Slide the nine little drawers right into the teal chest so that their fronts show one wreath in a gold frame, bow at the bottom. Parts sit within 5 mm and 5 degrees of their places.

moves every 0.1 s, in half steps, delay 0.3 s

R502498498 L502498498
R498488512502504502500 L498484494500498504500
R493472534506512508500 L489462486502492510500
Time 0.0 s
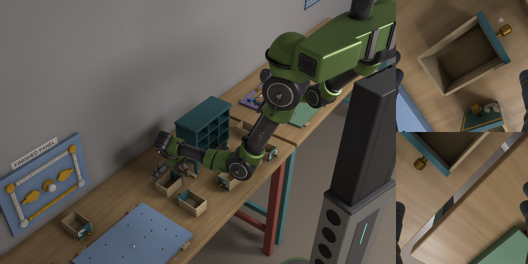C537 R583822695488599508482490598126t500425646i512574647m488574647e630747635 L467822595477596517595519525126t500575645i512426647m488426647e539758540

R486448561511522514500 L479430477505486516500
R479426583515530519500 L471404469507480522500
R471402593517534521500 L469386463509478528500
R467386593515536523500 L468380459509476530500
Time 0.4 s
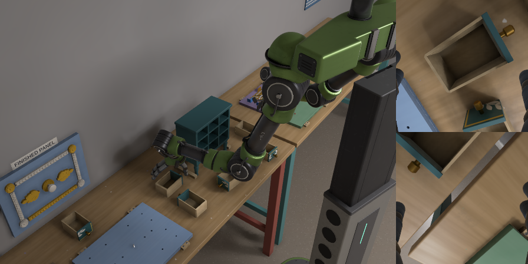C537 R582820699486598510487488598126t500425646i512574647m488574647e630746636 L466819594473595517594522528126t500575645i512426647m488426647e540758540

R465374583511536524500 L468376459507476530500
R463366573507534524500 L470374459507476528500
R460360561505532522500 L472374459507474528500
R458358552503530522500 L474376457507474530500
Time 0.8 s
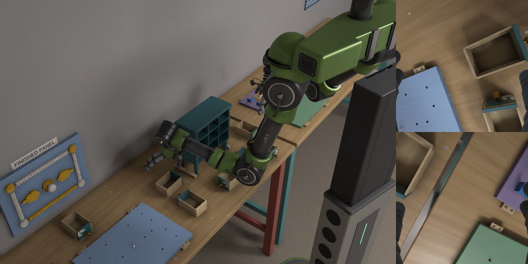C537 R576803715477595523509479597126t500425646i512574647m488574647e630743641 L460800587456589516585534541126t500575645i512426647m488426647e546760536

R457354542501528522500 L474376457507474530500
R457350534499526522500 L476374457507474530500
R459348526497524522500 L478374457507474530500
R457348518497524522500 L480374459507474530500
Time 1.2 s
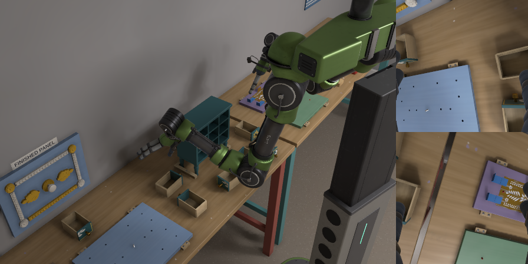C537 R569779726470591530530479593126t500425646i512574647m488574647e628738647 L454778580440579512571546554126t500575645i512426647m488426647e548761534

R456348508495522520500 L483384461505474528500
R456346498495520520500 L485396465505478524500
R458346488493518518500 L489418470505482520500
R461346481493516518500 L493440478505486514500
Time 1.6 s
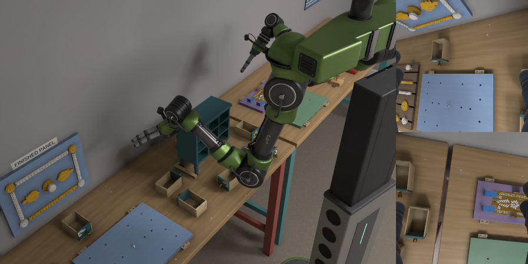C537 R561753730464587533546486588126t500425646i512574647m488574647e626731653 L450756573426567504553554566126t500575645i512426647m488426647e547761533

R463346475491516516500 L497464486
R467346471491514516500 L500482492500496504500
R471346467491514514500
R475346463491512514500
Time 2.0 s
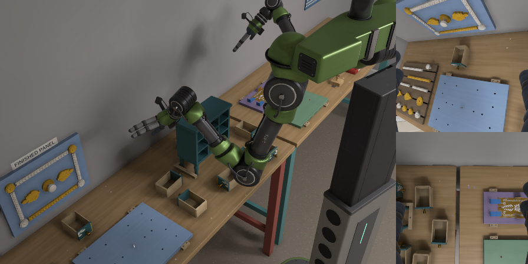C537 R553727729458584534557495582126t500425646i512574647m488574647e621724658 L448742568419559498539557572126t500575645i512426647m488426647e544760534

R479346461491512514500
R480346457491510514500
R484348455490510512500
R486350452490510512500
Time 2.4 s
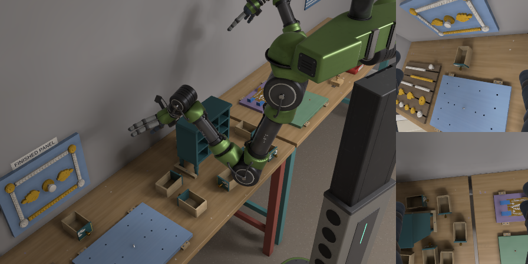C537 R548703724455583533563504578126t500425646i512574647m488574647e616714662 L447741568418558497538558572126t500575645i512426647m488426647e543760535

R490362452490508510500
R492378456492508510500
R495402464494506508500
R497428474496504506500
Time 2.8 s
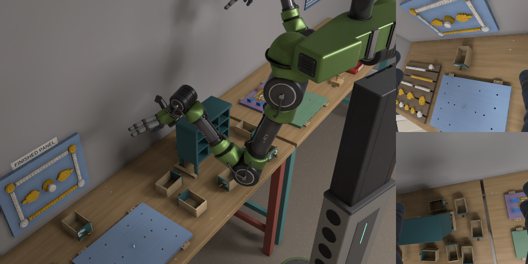C537 R544677717450581531567513573126t500425646i512574647m488574647e612701666 L447741568418558497538558572126t500575645i512426647m488426647e543760535

R499456484
R502478492
hold
R504498498
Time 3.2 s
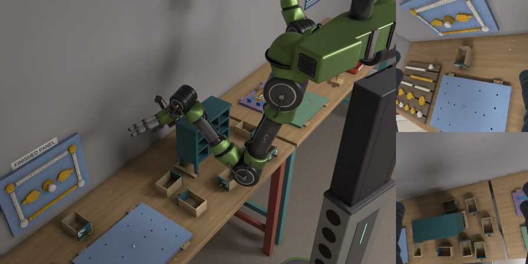C537 R543658710448580530569519570126t500425646i512574647m488574647e608691667 L447741568418558497538558572126t500575645i512426647m488426647e543760535

hold
hold
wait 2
R506498496 L504496498
hold
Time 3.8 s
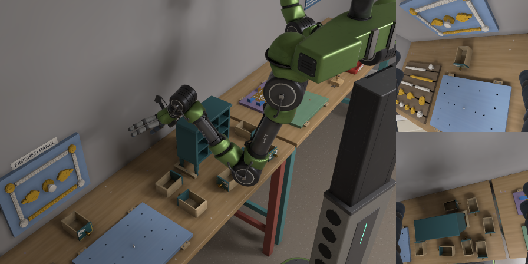C537 R543656709447580530569520570126t500425646i512574647m488574647e608689668 L447741568418558497538558572126t500575645i512426647m488426647e543760535

L504496498
hold
R504498498
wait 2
R496522500508496500500t500504500i500496500m500496500
R486552505516492497500t500506502i500496501m500496501
R476590507526484495500t500502500i500498500m500498500
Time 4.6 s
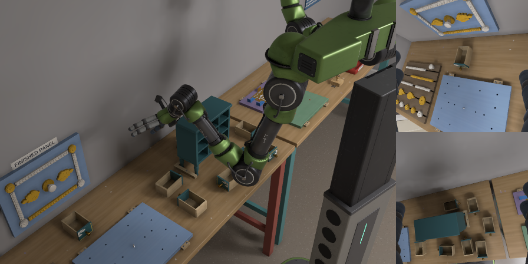C537 R543656709447580530569520570126t500425646i512574647m488574647e608689668 L448741568418558497538558572126t500575645i512426647m488426647e543760535

R468614509534478493500t500505501i500496501m500496501
R466634509540474493500t500511503i500491503m500491503
R466642507544472490500t500501500i500499500m500499500
R472648505546470488500t500495498i500503498m500503498
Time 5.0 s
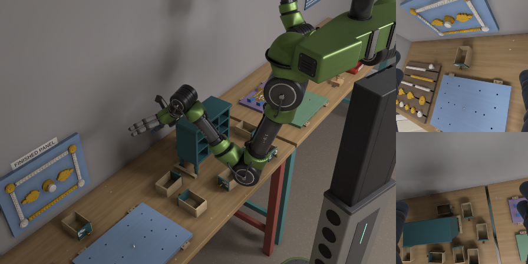C537 R540666710447577534565511575124t500429646i512570647m488570647e607695665 L448741568418558497538558572126t500575645i512426647m488426647e543760535

R476648501548468486500i500505498m500505498
R484650497547466484500
R490650492549464480500
R498652488549460476500
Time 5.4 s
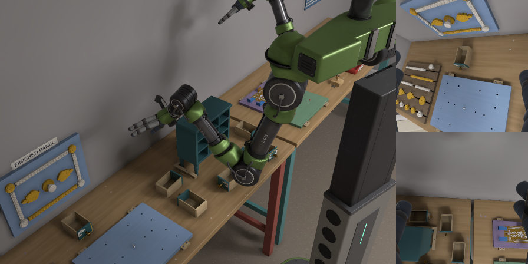C537 R534688712444571543553490584117t500433647i512567648m488567648e608712657 L448741568418558497538558572126t500575645i512426647m488426647e543760535

R505650484549458474500
R513650478551454470500
R521648473551452466500
R531642471551450464500
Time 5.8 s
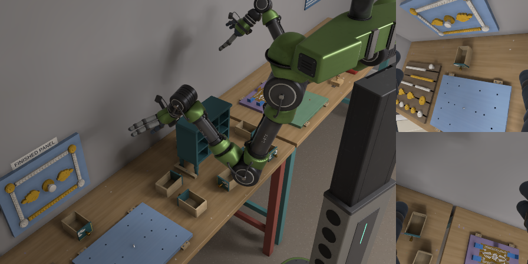C537 R532714712442563551532460586124t500429646i512570647m488570647e611728647 L448741568418558497538558572126t500575645i512426647m488426647e543760535

R537636467549448460500
R543628464547446458500
R547622462546446456500
R551618462544446456500
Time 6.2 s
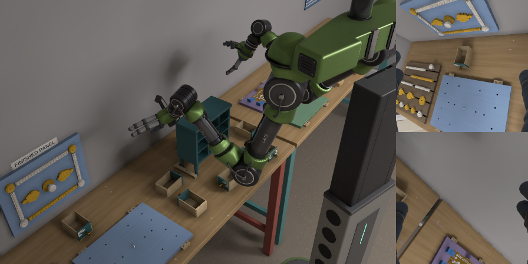C537 R534740708438558553499433574124t500429646i512570647m488570647e617741636 L448741568418558497538558572126t500575645i512426647m488426647e543760535

R555612460544446456500
R557608460542446454500
R559604460542448454500
R561602460542448454500
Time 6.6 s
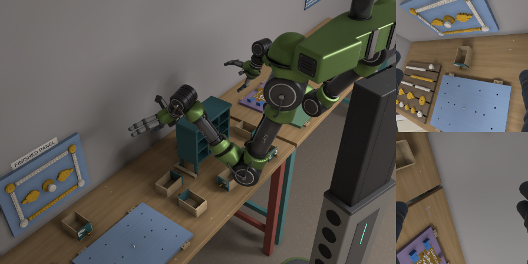C537 R543764701436560548456420541124t500429646i512570647m488570647e624750625 L448741568418558497538558572126t500575645i512426647m488426647e543760535

R563600458542446454500
R565596458540446453500
R565592458540446453500
R565590460540446453500
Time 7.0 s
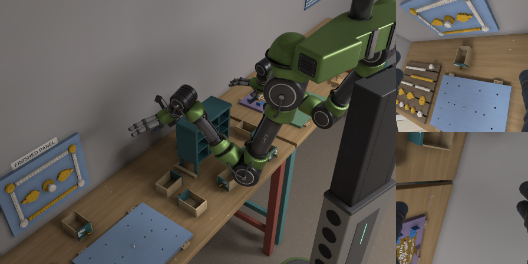C537 R553783694438565544429430503124t500429646i512570647m488570647e633757613 L448741568418558497538558572126t500575645i512426647m488426647e543760535

R565588460540446453500
R565582460538448455500
R563576460536450457500
R557566466531456463500
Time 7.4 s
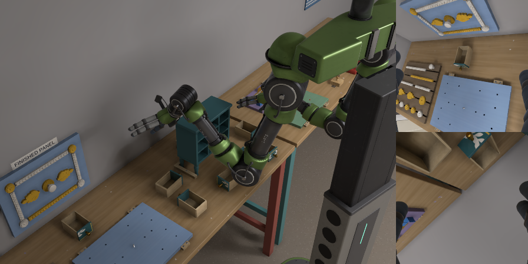C537 R564799688443571541418456462124t500429646i512570647m488570647e644761601 L448741568418558497538558572126t500575645i512426647m488426647e543760535

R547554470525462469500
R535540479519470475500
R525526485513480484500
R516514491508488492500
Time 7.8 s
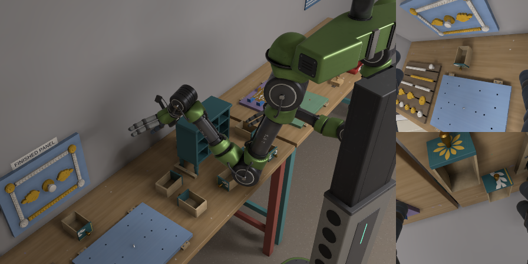C537 R574812681450576541427487433124t500429646i512570647m488570647e654763592 L448741568418558497538558572126t500575645i512426647m488426647e543760535

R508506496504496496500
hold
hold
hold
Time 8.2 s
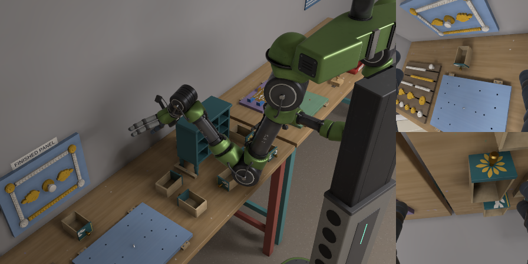C537 R578817679452578541435499424124t500429646i512570647m488570647e659763588 L448741568418558497538558572126t500575645i512426647m488426647e543760535

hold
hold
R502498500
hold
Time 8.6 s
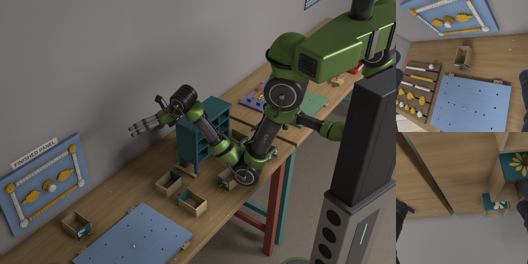C537 R578817679453578541435500424124t500429646i512570647m488570647e659763587 L448741568418558497538558572126t500575645i512426647m488426647e543760535

hold
R483500485498502502500
R463502469494502502500
R440504448490504504500
R426504437488506504500
R426506435488506504500
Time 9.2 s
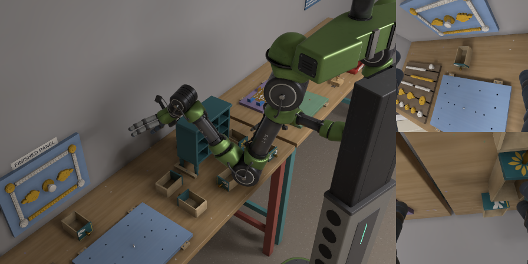C537 R577817678452578541434499425124t500429646i512570647m488570647e659763588 L448741568418558497538558572126t500575645i512426647m488426647e543760535

R434506440488506504500
R452508454490504502500
R469508467492502502500 L504498498
R485506483
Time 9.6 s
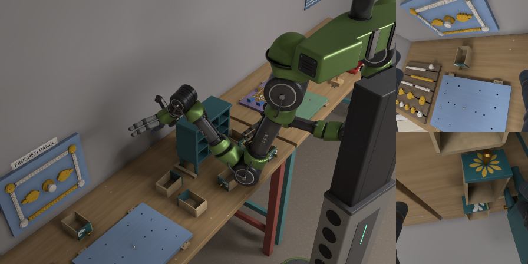C537 R566818669452579538432494427124t500429646i512570647m488570647e655763591 L448741568418558497538558572126t500575645i512426647m488426647e543760535

R494502492
hold
hold
hold
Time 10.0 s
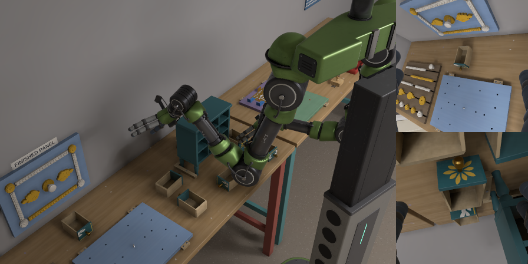C537 R559820662452580535431489429124t500429646i512570647m488570647e651763592 L448741567418558497538558572126t500575645i512426647m488426647e543760535

R494510504500500492500t500508500i500492500m500492500
R484520511499498482500t500512500i500489500m500489500
R477528515501498476500t500511500i500489500m500489500
R473532519501498476500t500511500i500490500m500490500
R473544521t500502500i500499500m500499500
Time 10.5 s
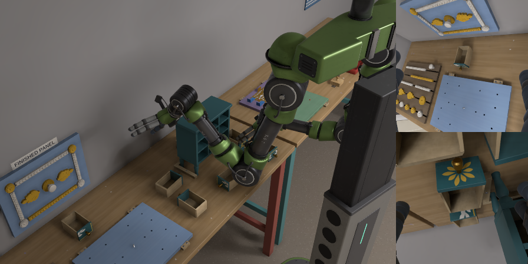C537 R558821662454582535430491429115t500433646i512565647m488565647e650763593 L448741567418558497538558572126t500575645i512426647m488426647e543760535

R475552523500498492500t500511501i500493501m500493501
R481548519t500504500i500496500m500496500
R489532514i500497499m500497499
Ri500498499m500498499
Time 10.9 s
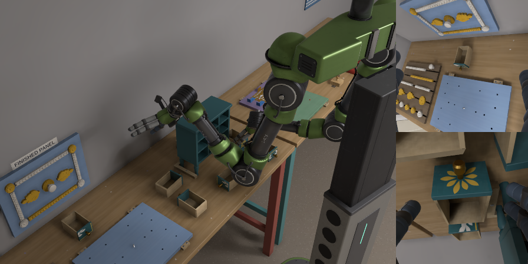C537 R553828666464586535431500428096t500444646i512556647m488556647e639761597 L447741568418558497538558572126t500575645i512426647m488426647e543760535

R500506504t500508500i500495500m500495500
Rt500499500i500499500m500499500
Rt500498500
hold
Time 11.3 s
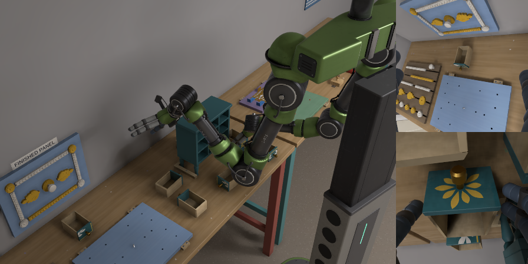C537 R551833668464587534431500427086t500448646i512551647m488551647e634760600 L448741567418558497538558572126t500575645i512426647m488426647e543760535

hold
Rt500508500i500492500m500492500 L508522504500498492500t500498501i500502501m500502501
R502500498t500510500i500488500m500488500 L514548509497498484500t500491504i500507503m500507503
Rt500510500i500488500m500488500 L523582517495496472500t500497501i500502501m500502501
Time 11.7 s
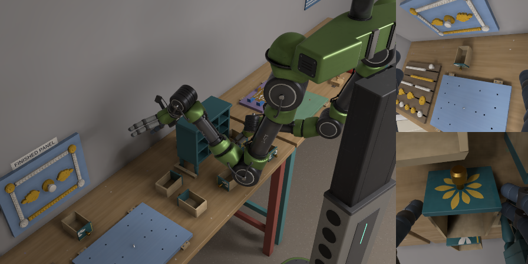C537 R551833668464587534431500427085t500448646i512550647m488550647e633759601 L448741567418558497538558572126t500575645i512426647m488426647e543760535

Rt500510500i500495500m500495500 L529604521495494464500t500491503i500507502m500507502
R502500500t500505499i500497500m500497500 L535618525493492460500t500484504i500512503m500512503
R502496500t500514498i500490499m500490499 L539624525492492458500t500479504i500516504m500516504
R504480500t500523495i500482497m500482497 L541624525490492456500t500508496i500495497m500495497
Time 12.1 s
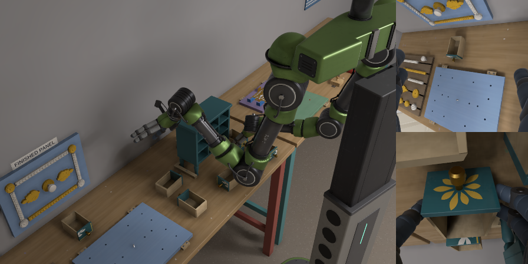C537 R551834668464587534431500427068t500456646i512541647m488541647e633759601 L450750569425566494543554572123t500570648i512430648m488430648e544760535

R504460500i500481497m500481497 L545622524490492456500t500510497i500494498m500494498
R504434500t500525494i500478496m500478496 L549620524488490456500t500515495i500489496m500489496
R508420496500502500500t500524495 L555618522486490456500t500501499i500498499m500498499
R531420485502504502500 L559616520484490457500t500493501i500504501m500504501
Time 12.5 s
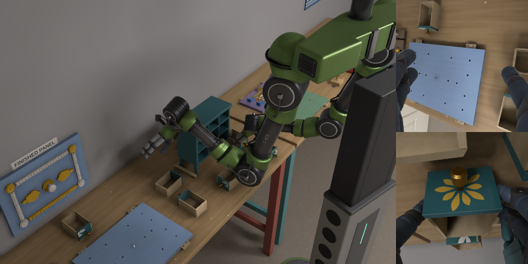C537 R551832668464587534431500427065t500459645i512541647m488541647e634759600 L456773574445582487552546572106t500561650i512438650m488438650e546760535

R559430472i500478496 L563612520484490457500t500503499i500497499m500497499
R580444451504504502500 L567606518484490459500t500506498i500497498m500497498
R584454431504502504500 L569598516482490459500i500496498m500496498
R559460410504500504500 L566586512483490461500
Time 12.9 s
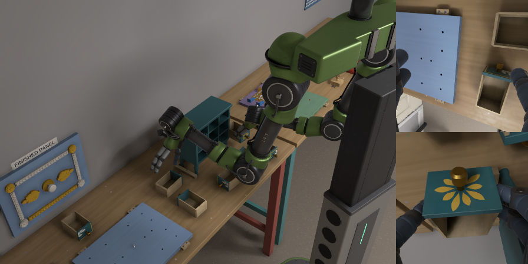C537 R552821668464587535430500428064t500459645i512541647m488541647e638761599 L464791577466592479558538572115t500565648i512433648m488433648e546760537

R524462393502496504500 L558572510485492465500
R484462389500492502500 L546554504489494472500
R458464387498490500500 L534536501491496480500
R444464388498488500500 L520518501
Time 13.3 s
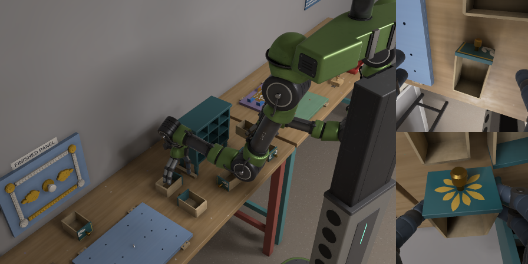C537 R566811655463585537430500429064t500459645i512541647m488541647e653763591 L477811580494594467562530572123t500571646i512431647m488431647e543759540

R440464388498488498500
R440462390498490500500
R440462394498490500500
R443470418498492500500
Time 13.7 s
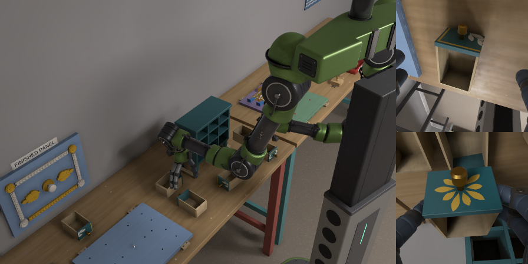C537 R559805636461585535434500425064t500459645i512541647m488541647e656763590 L483817581505592462564526573123t500571646i512430647m488430647e541758542

R446476446498492500500 L502498498
R455486480
R466492499
R482496507
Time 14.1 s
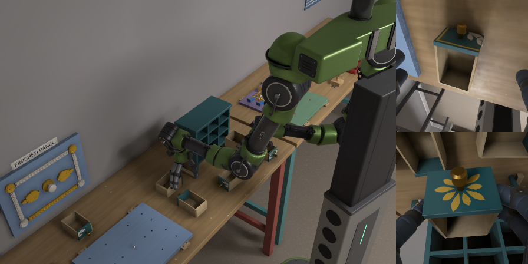C537 R550800620459585533437500422064t500459645i512541647m488541647e648763589 L483817581505592462564526573123t500571646i512430647m488430647e542758542

hold
hold
R502498500
hold
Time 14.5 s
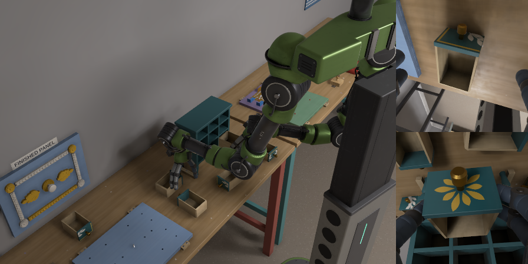C537 R543798618459586531439500421064t500459645i512541647m488541647e641762589 L483817581505592462564526573123t500571646i512430647m488430647e542758542

hold
hold
hold
L502500502
hold
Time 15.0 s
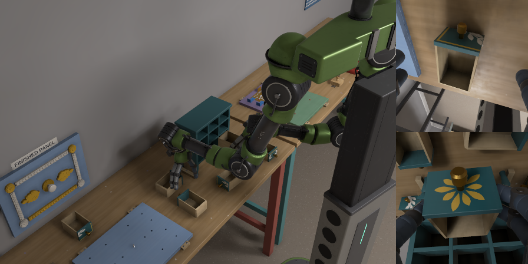C537 R543798618459586531439499421064t500459645i512541647m488541647e641762589 L483817581505592462564526573123t500571646i512430647m488430647e542758542

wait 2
R488496504
R474496509
R464494513
R465494515
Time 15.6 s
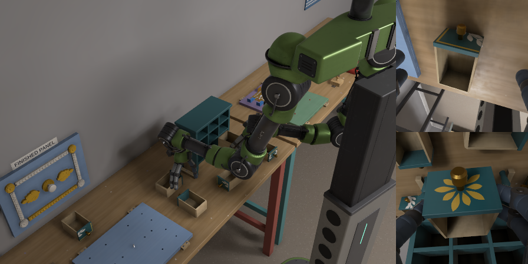C537 R543798618459586531439499421064t500459645i512541647m488541647e641762589 L483817581505592462564526573123t500571646i512430647m488430647e541758542

R471496517
R475496519
R477498521
R477498521
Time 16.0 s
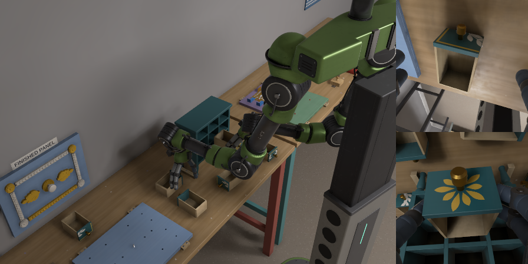C537 R538798620459586531439499421064t500459645i512541647m488541647e636761589 L483817581505592462564526573123t500571646i512430647m488430647e541758542

R471500525
R465498531
R457498538500500502500
R455498538
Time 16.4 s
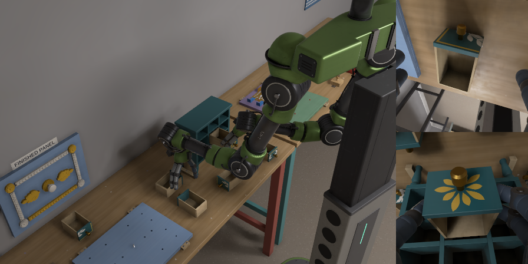C537 R533797624459586531439499421064t500459645i512541647m488541647e631759590 L483817581505592462564526573123t500571646i512430647m488430647e541758542

R461498533
R469498527
hold
R494498506
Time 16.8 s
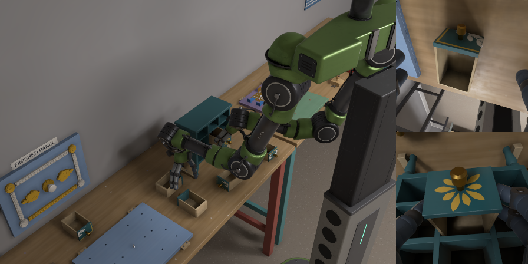C537 R525798630459586531439499421064t500459645i512541646m488541647e624757592 L483817581505592462564526573123t500571646i512430647m488430647e541758542

hold
hold
hold
R504498498t500512499i500489499m500489499 L511522476510504508500t500492500i500508500m500508500
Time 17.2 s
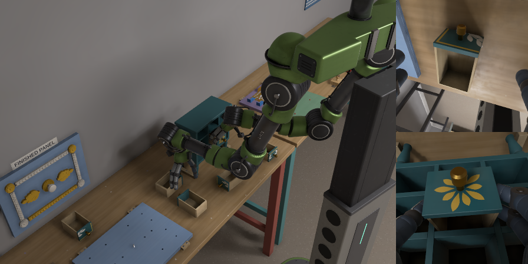C537 R521798633458585531439499421064t500459645i512541646m488541647e619755593 L483817581505592462564526573123t500571646i512430647m488430647e541758542

Rt500501500i500499500m500500501 L516548453517506515500t500488500i500512500m500512500
R506498496t500499500i500502500m500502500 L518572447517506515500t500489500i500512500m500512500
Rt500498500i500503500m500503500 L510578458t500489500i500511500m500511500
R506498496t500497500i500503500m500503500 L503566474t500489500i500512500m500512500
